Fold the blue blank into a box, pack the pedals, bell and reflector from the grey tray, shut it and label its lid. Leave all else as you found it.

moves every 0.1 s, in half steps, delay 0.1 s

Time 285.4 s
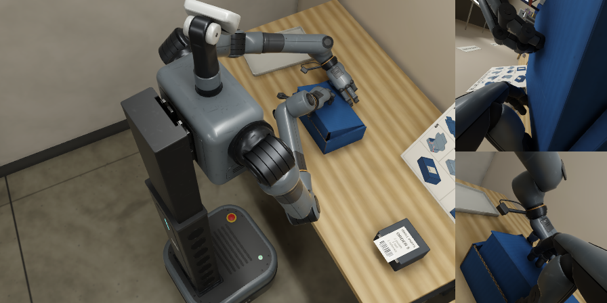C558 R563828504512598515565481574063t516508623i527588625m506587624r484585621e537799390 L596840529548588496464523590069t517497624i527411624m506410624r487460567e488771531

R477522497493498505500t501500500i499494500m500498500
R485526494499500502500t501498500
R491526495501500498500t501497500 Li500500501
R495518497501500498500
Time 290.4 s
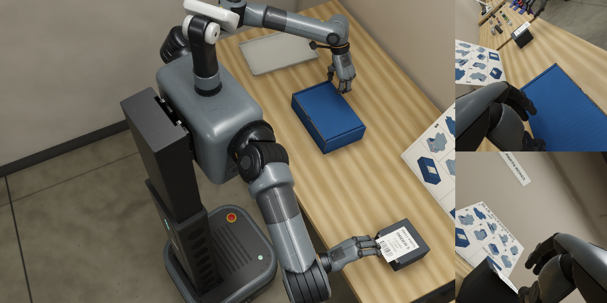C558 R590829368586549511547414521030t517524623i526570624m506570624r485571621e529749320 L580813521492598519454479586040t517481623i526425625m506425625r487460567e489748543

R533526506
R525520504
R514512503
hold
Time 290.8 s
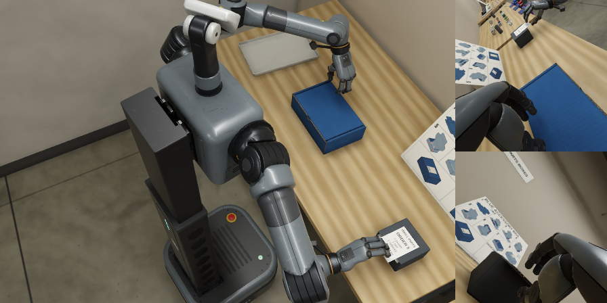C558 R598836369586549511546414521030t517524623i526570624m506570624r485571621e529757323 L580813521492598519454479586040t517481623i526425625m506425625r487460567e489748543

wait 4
R500498500
hold
R500498500
hold
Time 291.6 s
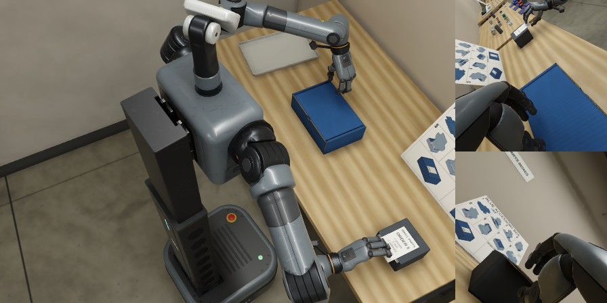C558 R599836369586550510547414521030t517524623i526570624m506570624r485571621e529757323 L580813521492598519454479586040t517481623i526425625m506425625r487460567e489748543

hold
Rt500502500i500498500m500498500r500497500
Rt500504500i500496500m500495500r501494500
hold
Rt500504500i500496500m500495500r501494500
Rt500503500i500496500m500495500r501494500
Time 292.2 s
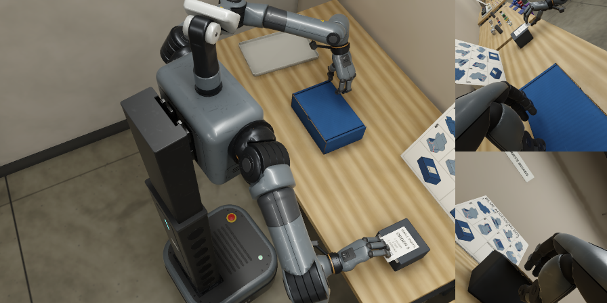C558 R599836369586550510547414521023t517527623i525566624m506566624r486565621e529757323 L580813521492598519454479586040t517481623i526425625m506425625r487460567e489748543

Rt500503500i500496500m500495500r501494500
Rt500503500i500496500m500495500r501494500
Rt500503500i500496500m500495500r501494500
Rt500504500i500496500m500495500r501494500
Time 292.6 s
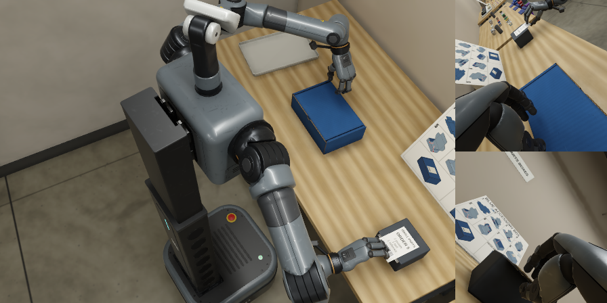C558 R599836369586550510547414521014t517530623i525562624m506560624r486558621e530757323 L580813521492598519454479586040t517481623i526425625m506425625r487460567e489748543

Rt500504500i500496500m500495500r501494499
Rt500504500i500496500m500495500
Rt500504500i500495500m500495500
Rt499504500i500501500m500500499
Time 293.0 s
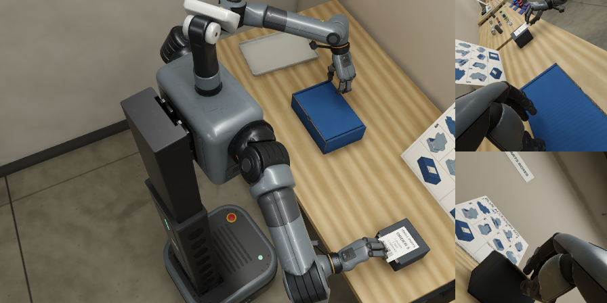C558 R599836369586549510547414521006t517535623i524558625m506555625r487552621e530757323 L580813521492598519454479586040t517481623i526425625m506425625r487460567e489748543

Rt499504500i500501500m500501499
Rt500504500
Rt500504500
Rt500502499i500498499m500499500
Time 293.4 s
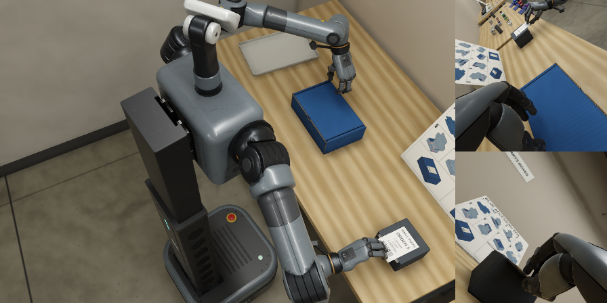C558 R598836369586550510547414521002t517539624i525559625m506556624r487551621e529757323 L580813521492598519454479586040t517481623i526425625m506425625r487460567e489748543

Rt501506497i500495498m500498499
Rt501507497i500494498
Rm500497499
hold
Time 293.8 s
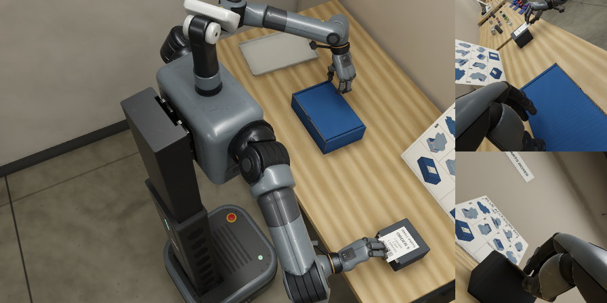C558 R599836369586549510547414521001t517539623i524557624m506556624r487551621e530757323 L580813521492598519454479586040t517481623i526425625m506425625r487460567e489748543

hold
Rt501508498
Rt501509498i500495499m500497499
Rt501510497i500494498m500496498
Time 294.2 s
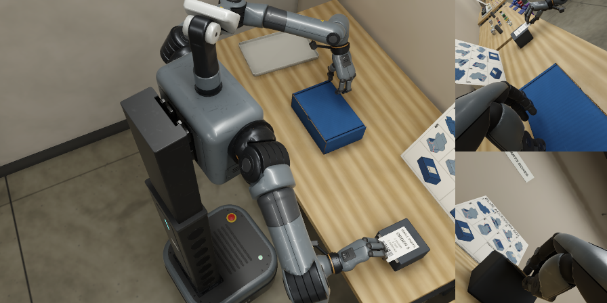C558 R599836369586549510547414521000t517540623i524557624m506556625r487551621e529757323 L580813521492598519454479586040t517481623i526425625m506425625r487460567e489748543

Ri499493497
Rt501511496i499492497m500494498r500499500
R500492500
R500482500
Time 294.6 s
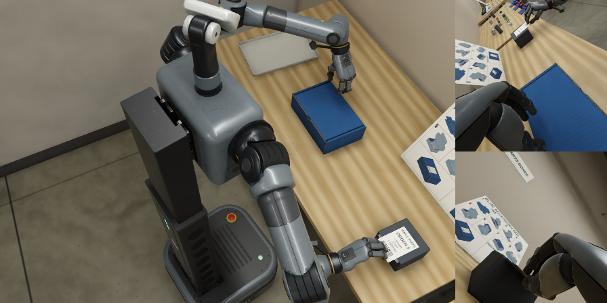C558 R598836369586549510547414521000t517541623i524557624m506556625r487551621e529757323 L580813521492598519454479586040t517481623i526425625m506425625r487460567e489748543

R501466498
R499450497
R499434497
R498424499t502507498i500495499
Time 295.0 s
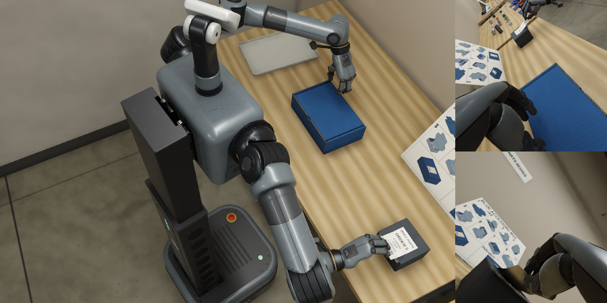C558 R599827369586550511547414521000t516543622i524555624m506555625r487550621e531750321 L580813521492598519454479586040t517481623i526425625m506425625r487460567e489748543

R500420500t502506498m500496498
R500426500t502507497
R502456501t502509497i500494498m500495498
R502484501
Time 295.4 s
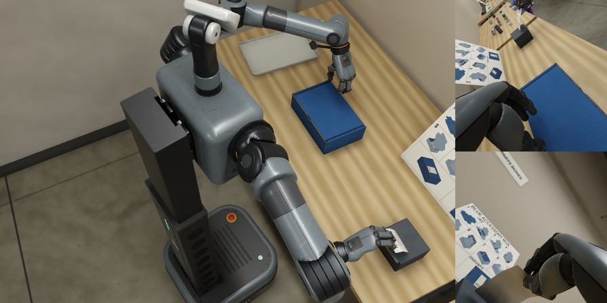C558 R598812369586550511547415522000t517542623i524555625m506555625r487550621e536733320 L580813521492598519454479586040t517481623i526425625m506425625r487460567e489748543

R501498498t501508498i500495498m500496498r500499500
Rt501506498i500496498
hold
hold
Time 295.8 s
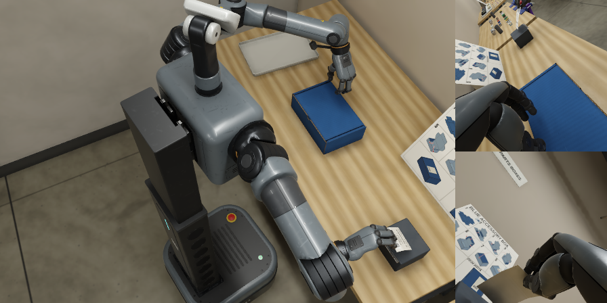C558 R599811369586550511547414521000t516542623i524555624m506554625r487550621e537731321 L580813521492598519454479586040t517481623i526425625m506425625r487460567e489748543

R489500546501500498500e496528500
R480500592502500496500
R479500611500500496500
R477500610499500497500t501507498
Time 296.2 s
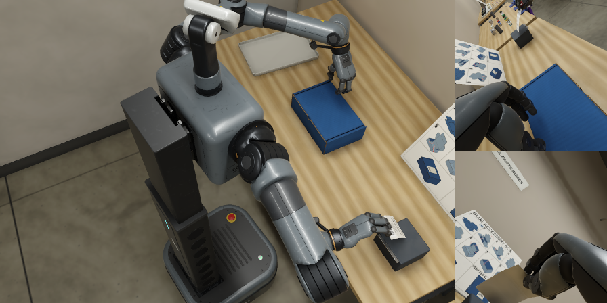C558 R596811382587548511545413521000t516542623i524555624m506554625r487550621e536737320 L580813521492598520454479586040t517481623i526425625m506425625r487460567e489748543

R476498612500500496500t502508497i500494498
R476500612t502510496m500495497
R477500610502498496500
R475500609502496496500t502509497
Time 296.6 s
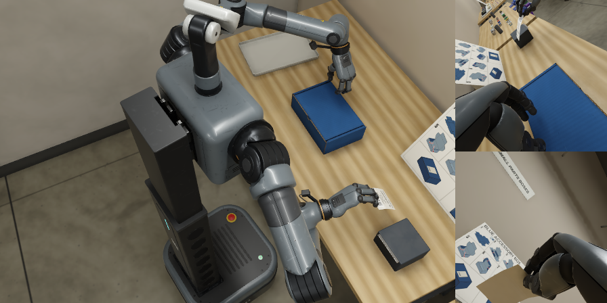C558 R591811405588546510543412520000t517542622i524555624m506554624r487550621e531757323 L580813521492598520454479586040t517481623i526425625m506425625r487460567e489748543

R475500609e497590551
R477500610499498497500e499588561
R477500610500498496500e498584572
R475500609500498496500
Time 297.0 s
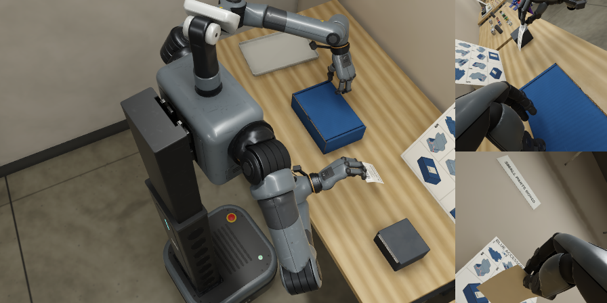C558 R587811429590543511540411521000t517542623i524555624m506554624r487550621e529777334 L580813521492598519454479586040t517481623i526425625m506425625r487460567e489749543

R475500609
R475500609501498498500
R475500609502498496500
R475500609500498496500
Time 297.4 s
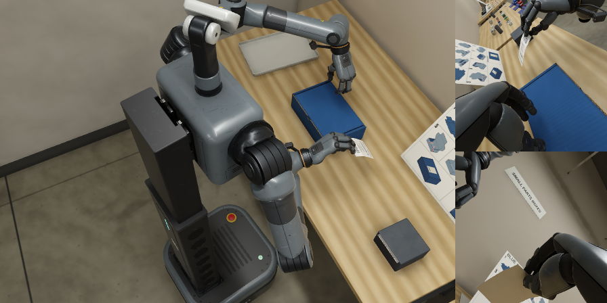C558 R582812452591541511538410520000t517542623i524555624m506554624r487550621e528792353 L580813521492598520454479586040t517481623i526425625m506425625r487460567e489749543

R476500608500498496500
R476500608
R476500608501498498500
R475500609502498496500
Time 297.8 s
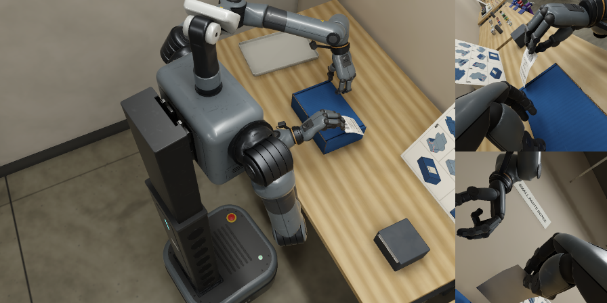C558 R577812476592538511535409520000t517542623i524555624m506554624r487550621e527801374 L580813521492598520454479586040t517481623i526425625m506425625r487460567e489749543

R475500609
R477500601499498497500
R485500562
R496500520
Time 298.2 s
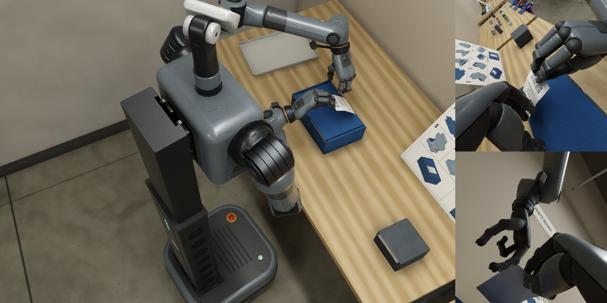C558 R573812498593535512532408520000t517542623i524555624m506554624r487550621e525802398 L580813521492598519454479586040t517481623i526425625m506425625r487460567e489749543

R501500498t501507498
Rt501505499i500496499m500496498
hold
Rt501505498
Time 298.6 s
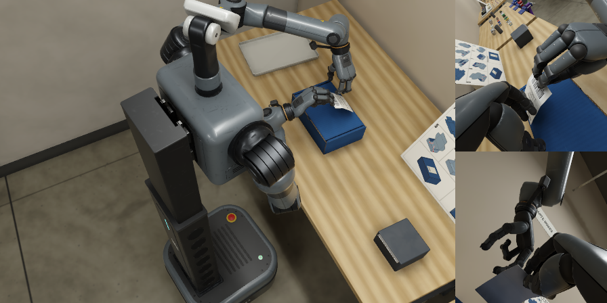C558 R572812499593535512532408521000t517542623i524556624m506554624r487550621e525802400 L580813521492598520454479586040t517481623i526425625m506425625r487460567e489749543

hold
hold
R501500498
hold
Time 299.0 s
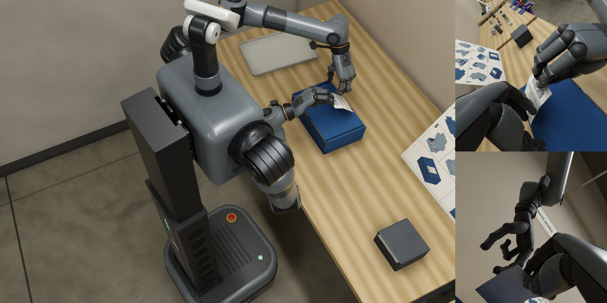C558 R572812499593535512532408521000t517542623i524555625m506554624r487550621e525802400 L580813521492598519454479586040t517481623i526425625m506425625r487460567e489749543

hold
hold
R498516508
R492534514502502501500
R487540511
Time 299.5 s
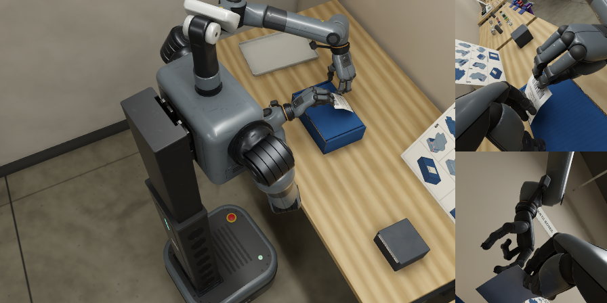C558 R572813499593535512532408521000t517542623i524555625m506554624r487550621e525802401 L580813521492598519454479586040t517481623i526425625m506425625r487460567e489749543

R485540503
R481540497
R481538492
R485536494
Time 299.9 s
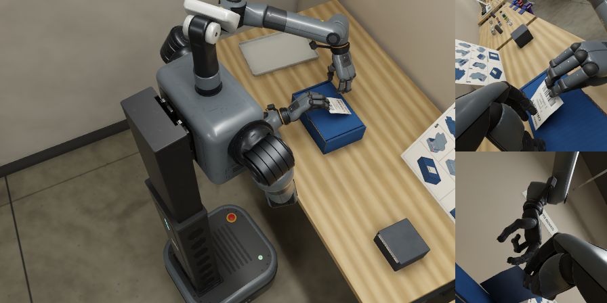C558 R569822500593535512533408520000t517542623i524555625m506554624r487550621e522801405 L580813521492598519454479586040t517481623i526425625m506425625r487460567e489749543

R489532494
R495518497
hold
hold
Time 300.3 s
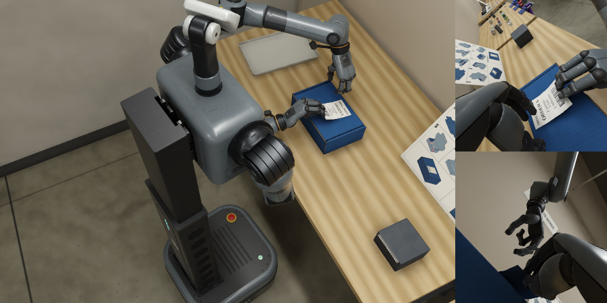C558 R567829499593535512533408520000t517542623i524555625m506554624r487549621e521801406 L580813521492598519454479586040t517481623i526425625m506425625r487460567e489749543

R500500500
R498500499500498500500 L500504496
R496500491500494500500 L508524473
R492502485500490500500 L515546451
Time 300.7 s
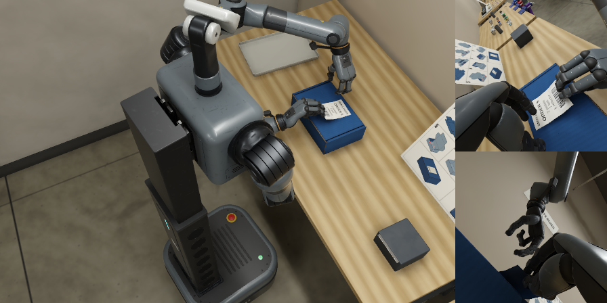C558 R567828499593536513533408520000t517542623i524555625m506554624r487549621e521801406 L581814520492598520453479586040t517482623i526425625m506425625r487460567e489749543

R494506485500492500500 L515552456
R498508492500496500500 L509546475500500500500
R498506499500498500500 L502542492
L498538499
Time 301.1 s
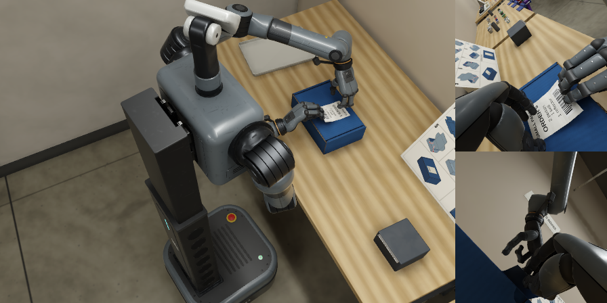C558 R566830497592536517532408521000t517542623i524555625m506554624r487549621e522802401 L583824512491598520454479586040t517482623i526425625m506425625r487460567e493754539

L499522502
hold
hold
hold
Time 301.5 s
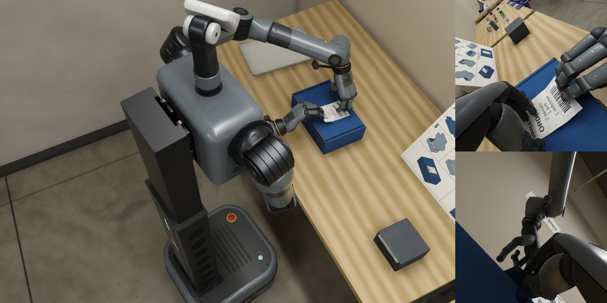C558 R566830497592536517532408522000t517542623i524555624m506554624r487549621e522802401 L583828513492598519454479586040t517482623i526425625m506425625r487460567e493756537

L499500502
hold
hold
L499500502
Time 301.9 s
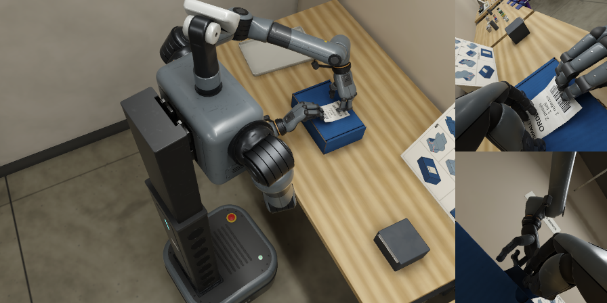C558 R566830497592536517532408522000t516542623i524555624m506554624r487549621e522802401 L583828513492598519454479586040t517482623i526425625m506425625r487460567e493756537

hold
hold
hold
hold
